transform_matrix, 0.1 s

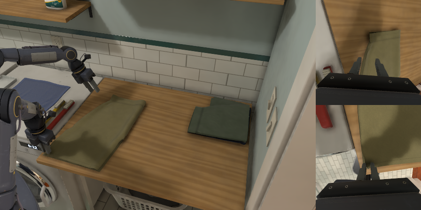R 309 114 27, 0 0 -100, 43 -90 0, 13. L 648 251 112, 29 -26 -92, 25 -91 34, 41. Base. Camera 157 -798 927, 51 58 -64, 75 -67 -1
right matrix: 0.901 0.434 0.000 0.309 0.434 -0.901 -0.001 0.114 -0.001 0.000 -1.000 0.027; gripper: 0.013
left matrix: 0.922 0.254 0.291 0.648 0.332 -0.906 -0.261 0.251 0.198 0.337 -0.920 0.112; gripper: 0.041
base: 0.000 0.000 0.000

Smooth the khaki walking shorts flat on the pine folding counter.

right matrix: 0.898 0.441 -0.001 0.308 0.441 -0.898 0.004 0.114 0.001 -0.004 -1.000 0.017; gripper: 0.006
left matrix: 0.922 0.254 0.292 0.648 0.332 -0.906 -0.261 0.251 0.198 0.337 -0.920 0.112
